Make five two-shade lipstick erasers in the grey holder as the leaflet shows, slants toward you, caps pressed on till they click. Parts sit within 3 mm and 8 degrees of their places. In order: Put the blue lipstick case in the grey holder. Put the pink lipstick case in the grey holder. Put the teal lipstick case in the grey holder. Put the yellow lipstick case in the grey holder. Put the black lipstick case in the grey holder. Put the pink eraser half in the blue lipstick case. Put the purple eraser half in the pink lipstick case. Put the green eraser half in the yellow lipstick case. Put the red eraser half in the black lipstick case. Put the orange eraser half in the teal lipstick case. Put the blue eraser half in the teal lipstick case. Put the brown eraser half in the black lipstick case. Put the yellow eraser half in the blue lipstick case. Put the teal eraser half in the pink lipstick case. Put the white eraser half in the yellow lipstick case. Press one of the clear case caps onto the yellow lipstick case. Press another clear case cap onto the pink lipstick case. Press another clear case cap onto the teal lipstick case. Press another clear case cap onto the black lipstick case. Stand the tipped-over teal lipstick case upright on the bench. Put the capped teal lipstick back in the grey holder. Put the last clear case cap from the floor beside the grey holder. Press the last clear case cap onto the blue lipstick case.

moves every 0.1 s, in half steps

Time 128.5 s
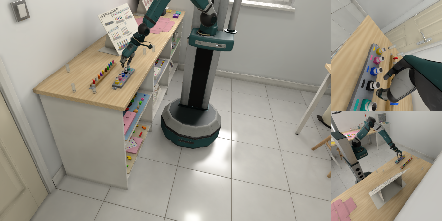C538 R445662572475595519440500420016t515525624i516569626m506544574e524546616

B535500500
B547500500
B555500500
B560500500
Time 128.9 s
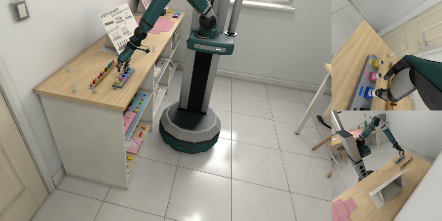C538 R440662553475595519440500420016t515525624i516569626m506544574e520546598

B562500500
B559500499
B553500499
B542500500
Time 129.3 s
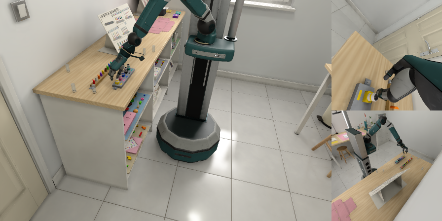C538 R434663529475595519440500420016t515525624i516569626m506544574e514546574

B530500500
R501498503 B515500500
hold
hold
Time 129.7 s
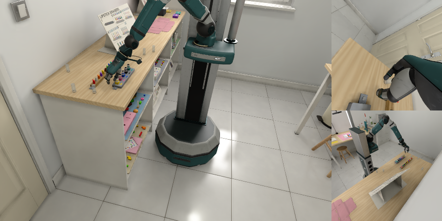C538 R432662521475595519440500420016t515525624i516569626m506544574e512546566

hold
hold
R496500517498506499500t500501500i499497499
R492498538495514497500t500505499i500493498m500500499
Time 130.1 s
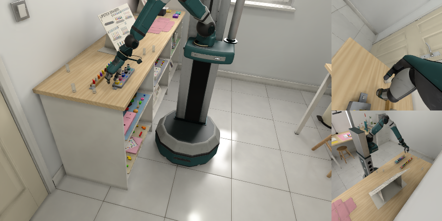C538 R432662523475595519438500421015t515525624i515568626m506544574e512546567

R488498563492526495500t500502500i500497500m500500501
R483498585488534492500t500503500i500497500m500500499
R482498598487538491500t500503500i500497500m500500497
R480498604487540491500t500500501i500501500m500500501
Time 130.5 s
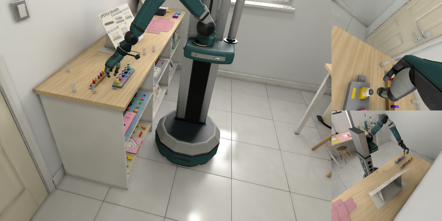C538 R430662536483597516425498434010t515528624i515564625m506544573e511544574

R481500607485542493500t500499500m500500502
R479498606485542493500m500500502
R480498608485544493500
R480498608484542495500
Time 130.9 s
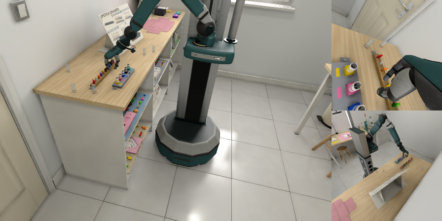C538 R426662557493599509408497461011t515528624i516566625m506543574e509542583

R482498610484542495500
R482498610484542495500
R482498610485542497500
R483500608485542497500
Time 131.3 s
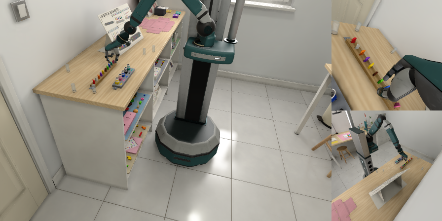C538 R422661581498600497400498496011t515528624i516566625m506544574e508542592

R484500606485542497500
R486504598487538499500
R492516571491526499500
R496524540496514500500
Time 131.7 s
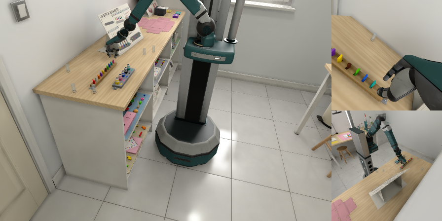C538 R419663600497599488402500522011t515528624i516566625m506544574e506544600

R498520518
R499508509
hold
hold
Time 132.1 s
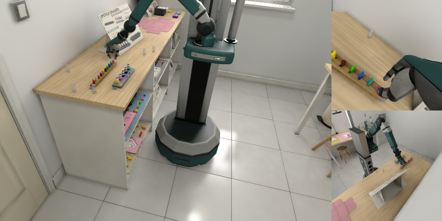C538 R419665602497599487403500524011t515528624i516566625m506544574e505545601

R500514500
R502526501502498501500
R500532500
R500528500
